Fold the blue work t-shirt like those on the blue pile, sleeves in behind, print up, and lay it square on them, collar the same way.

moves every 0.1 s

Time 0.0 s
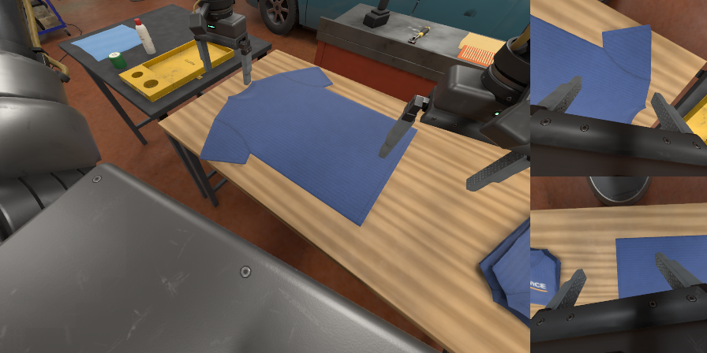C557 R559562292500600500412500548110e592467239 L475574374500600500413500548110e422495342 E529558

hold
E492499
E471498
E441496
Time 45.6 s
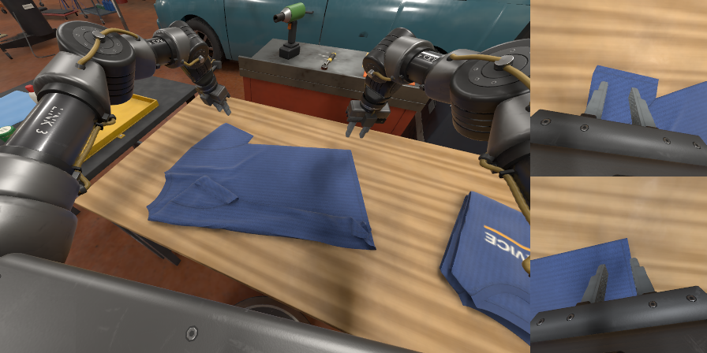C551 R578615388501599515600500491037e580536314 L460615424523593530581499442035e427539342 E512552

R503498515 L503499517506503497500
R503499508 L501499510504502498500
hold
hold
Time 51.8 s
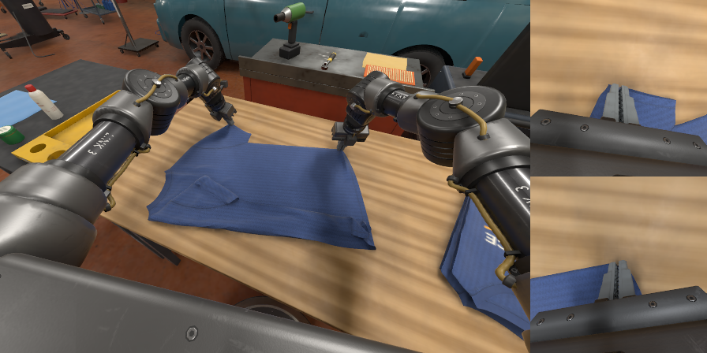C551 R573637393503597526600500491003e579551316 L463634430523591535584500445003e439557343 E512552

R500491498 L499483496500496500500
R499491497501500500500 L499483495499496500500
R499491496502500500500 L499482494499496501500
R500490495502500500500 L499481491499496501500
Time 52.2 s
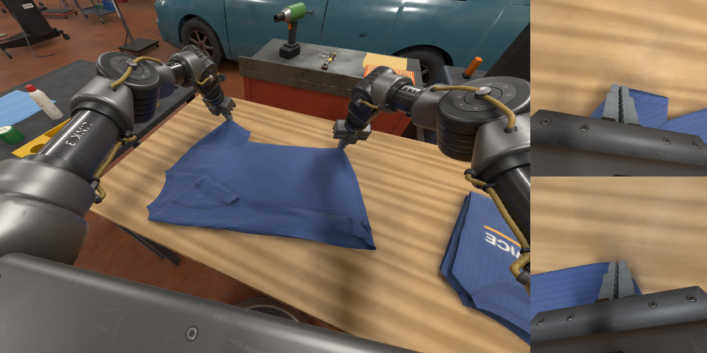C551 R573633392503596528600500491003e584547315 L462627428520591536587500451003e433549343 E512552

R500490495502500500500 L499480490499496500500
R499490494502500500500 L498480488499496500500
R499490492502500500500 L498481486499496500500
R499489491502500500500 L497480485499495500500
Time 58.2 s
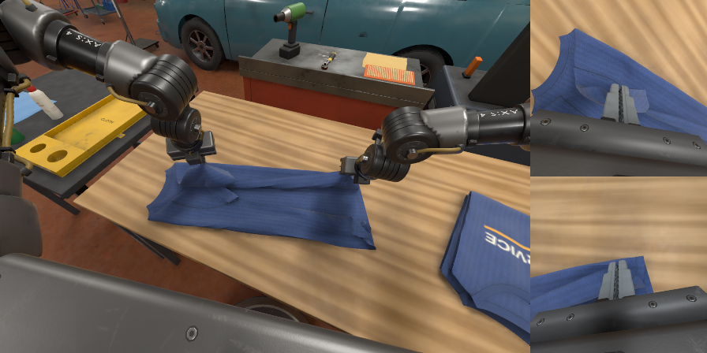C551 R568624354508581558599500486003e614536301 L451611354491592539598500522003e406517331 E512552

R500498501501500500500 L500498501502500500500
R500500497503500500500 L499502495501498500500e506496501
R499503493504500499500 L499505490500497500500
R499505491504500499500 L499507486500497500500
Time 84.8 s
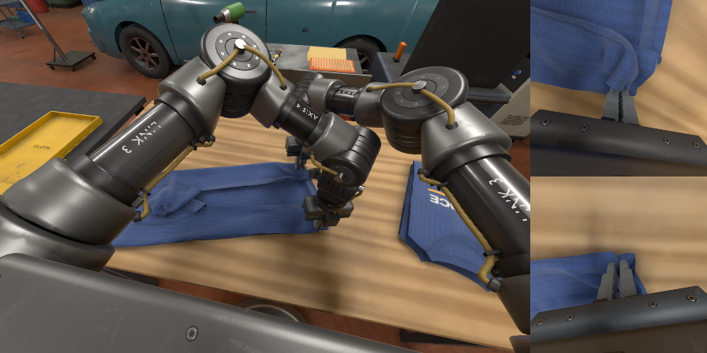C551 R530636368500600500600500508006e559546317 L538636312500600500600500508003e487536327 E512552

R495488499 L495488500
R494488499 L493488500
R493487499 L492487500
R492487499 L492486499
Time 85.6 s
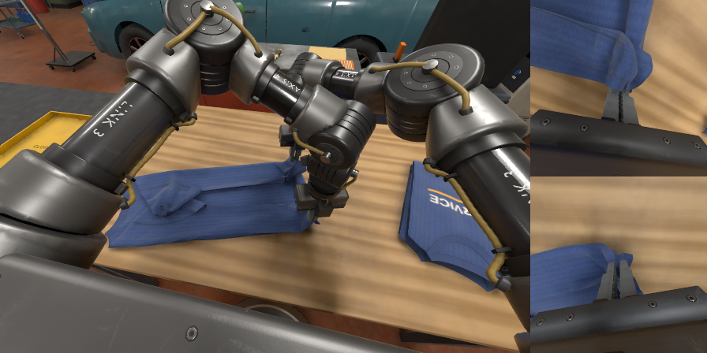C551 R523624367498600501600502508006e557538316 L530624312501600500600499508003e479527330 E512552

R485482499502500504500 L484481498499500500500
R484481498501500504500 L483479498
R483480498501500503500 L482480498499500499500
R481480499502500503500 L480480498e478481502
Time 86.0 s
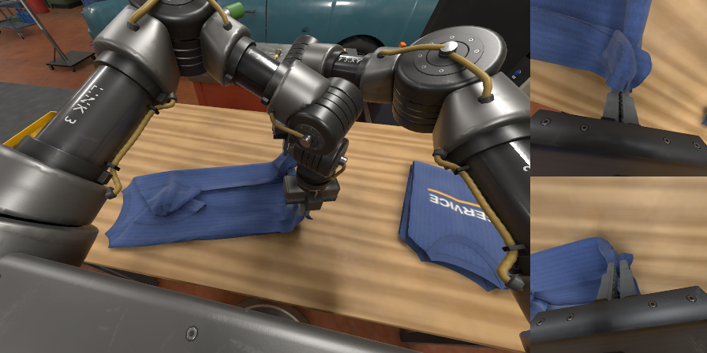C551 R516616367493600504599507508006e557533315 L523615311502600499600498508003e471521332 E512552

R480481499502500503500 L479480498
R481483498501500503500 L480482498499500500500
R482485498501500504500 L481484498
R481487499502500504500 L480486499499500499500
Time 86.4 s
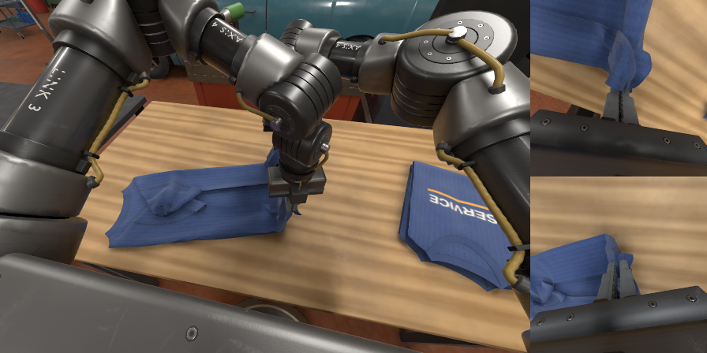C551 R508609366488599506599512508006e555530314 L514607311502600498600498508003e461514332 E512552

R480487499502500504500 L479487499499500499500
R478488498502500504500 L478487498498500499500
R477488498502500504500 L477487498
R477489498502500504500 L475488498499500499500
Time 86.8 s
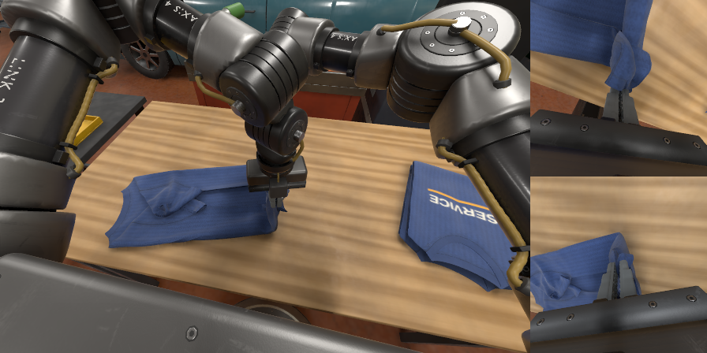C551 R499604365482598509598517509006e553528313 L505602310504600496600496508003e450510333 E512552

R477489498502500504500 L475489498499500499500
R475489498502500504500 L474489497
R475489498502500504500 L474489497499500499500
R477490498502500504500 L475489498e469492495
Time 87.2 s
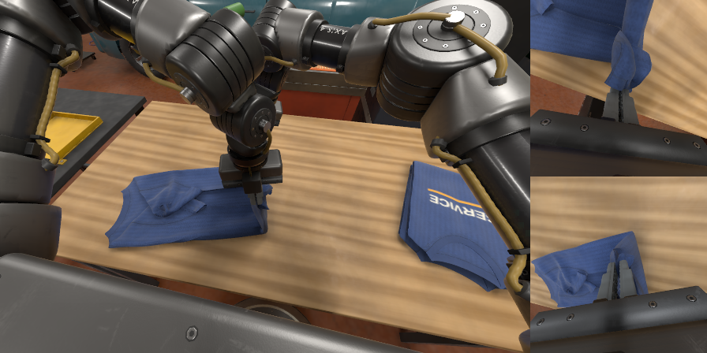C551 R488599365477597512597522509006e549526313 L493597309506600495600494508003e436508333 E512552

R478491498502500504500 L477490498499500499500e470492494
R478491498502500504500 L478491498498500499500
R480492499502500504500 L479492498
R482493499501500504500 L481493499499500500500
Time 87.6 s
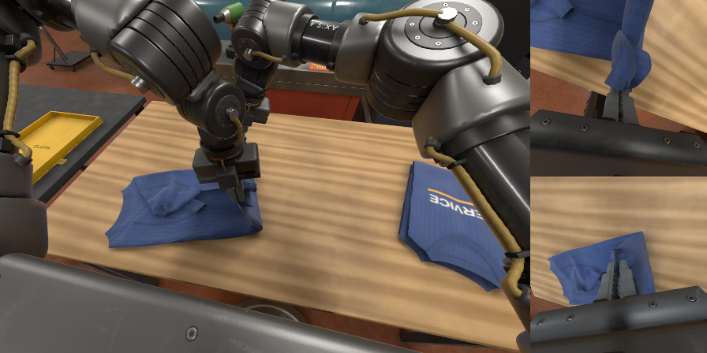C551 R479596364471595514596528510006e545526312 L484593308508599493599493508003e423505330 E512552

R484494498501500504500 L484494499499500499500
R487495498502500504500 L487495499
R491496499502500503500 L490496499499500499500
R495497500501500502500 L494497499
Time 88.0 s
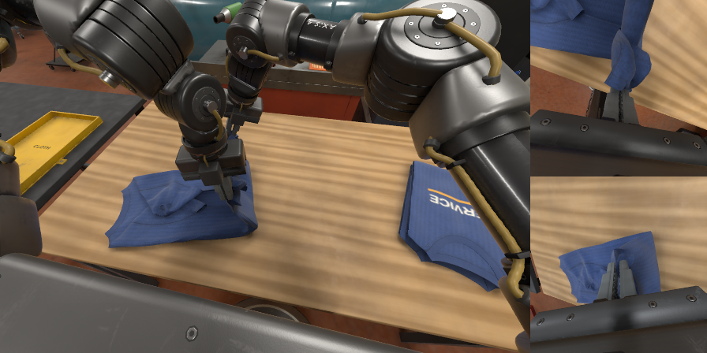C551 R474594363467593516594532510006e544526312 L479591308509599492599491508003e415505329 E512552

L498499499
hold
hold
hold
hold
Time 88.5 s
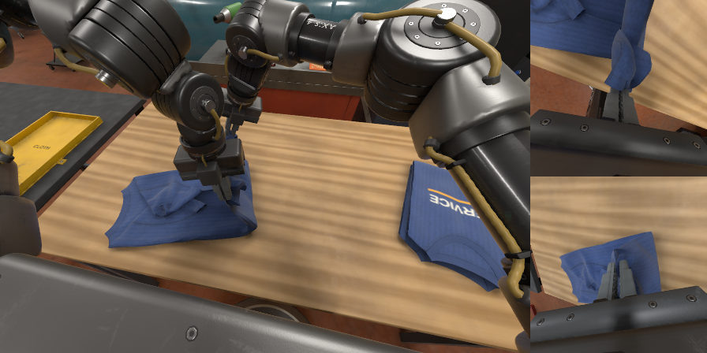C551 R474594363467593516594532510006e544526311 L478591308509599492599491508003e414505328 E512552

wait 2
R501500500
R502500500 L501500500
R502500500 L502500500 B500500501
B500500503
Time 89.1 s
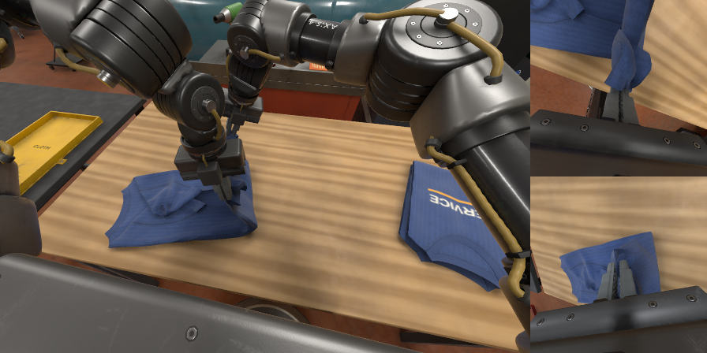C551 R474594363466593516594532510006e545526312 L479591308509599492599492508003e414505328 E512552

R501500500 B500500505
R502500500 L501500500 B500500506
R503500500501501500500 L502500500500501500500 B500500507
R505499501 L503499501 B500500508
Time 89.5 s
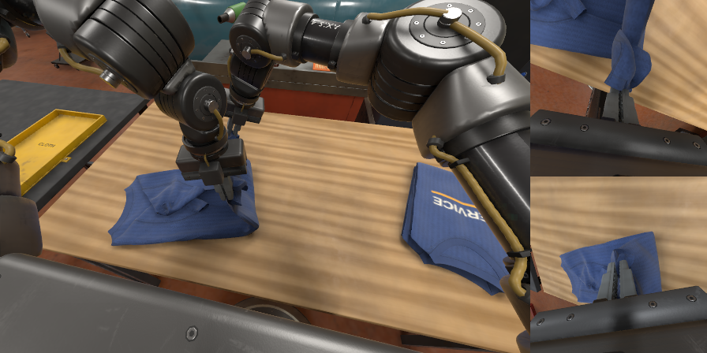C551 R475594364467593517594532510006e546526312 L479591308509599492599492507003e415505329 E512552

R507499501500502500500 L504499501500501500500 B500500508
R509499501 L505500501500501500500 B500500509
R509500501500502500500 L506500500500502500500 B500500511
R509500501 L506500501500502500500 B500500512
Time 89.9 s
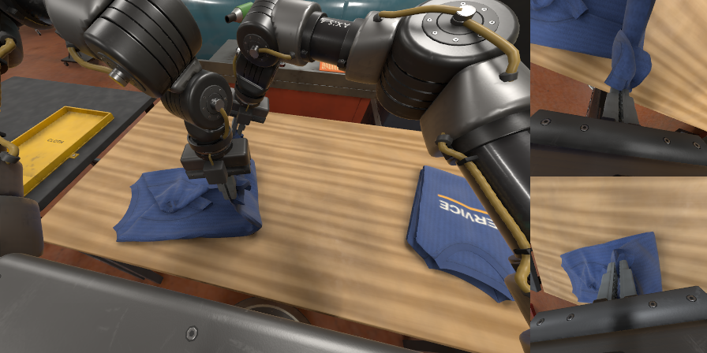C551 R479594364467593518594532508006e549526312 L481591308509599492600492505003e417505329 E512552

R510500501500502500500 L507500501500502500500 B500500513
R512500501500502500500 L507500501500502500500 B500500514
R513500501500503500500e512497501 L508499501500502500500 B500500515
R514499501500503500500e514496500 L509499501500503499500 B500500515
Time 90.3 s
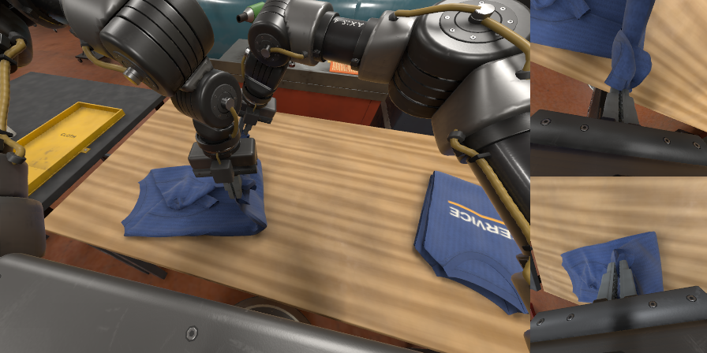C551 R484594365468593519595532504006e554525313 L484591309508599491600492502003e420505330 E512552

R515499501500503500500 L510500500500503499500 B500500516
R517500501500503500500 L510500501500503500500 B500500517
R517500501500503500500 L510500501500503500500 B500500518
R518500501500503500500 L511500501500503500500 B500500519
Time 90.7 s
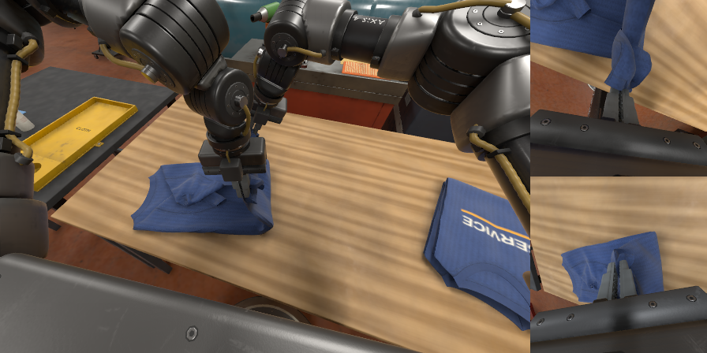C551 R490594365469593520595532500006e561524313 L488591309508599491600492497003e425505331 E512552

R518500500500503500500 L512500500500504500500 B500500520
R519499500500504500500 L512500500500504500500e514496500 B500500520
R520499500500504500500 L512500500500504500500 B500500520
R521500499500504500500 L513499500500504500500 B500500521
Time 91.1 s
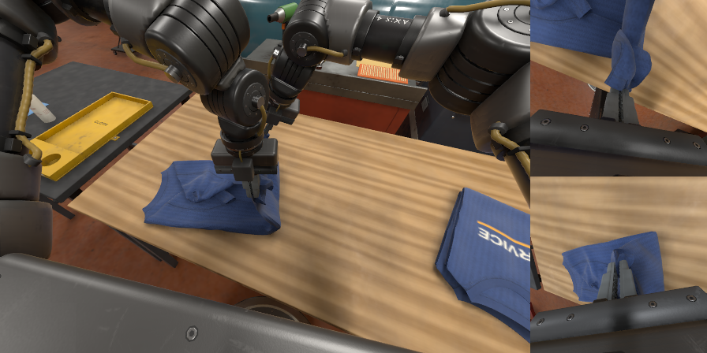C551 R499594365470593522595532495006e569525313 L494591310507599490599492491003e431504331 E512551

R522501499500504500500 L513500500500504500500 B500500522
R522500499500504500500 L514500500500504499500 B500500523
R522500499500504500500 L514500500500504499500 B500500523
R522500498500505500500 L514499500500504500500 B500500523
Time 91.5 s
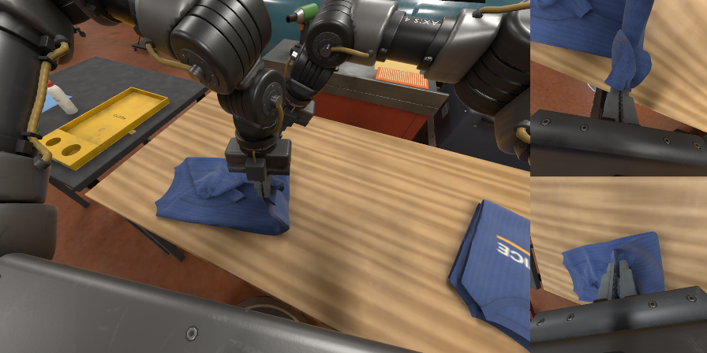C551 R508594365471593524594532489006e578525312 L500591310507599490598491485003e436505331 E512552

R523500497499505500500 L514499499500504500500 B500500523
R524499497500505500500 L515500498500505500500 B500500524
R524500497500504500500 L515500498500505500500 B500500525
R524500496500504500500 L515500498500504500500 B500500525
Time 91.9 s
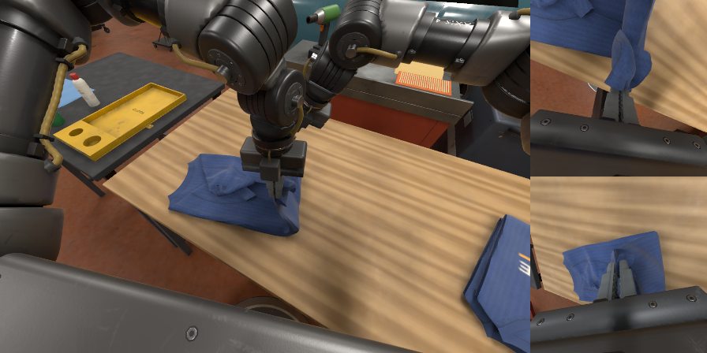C551 R518594364473593526593532482006e587525311 L506591309506599489597492478003e443505331 E512552

R524500496500505500500 L516500498500504499500 B500500524
R526499495500505500500 L516500498500505499500 B500500525
R526500495500505500500 L516499498501505500500 B500500525
R525500494500505500500 L515499497501505500500 B500500524
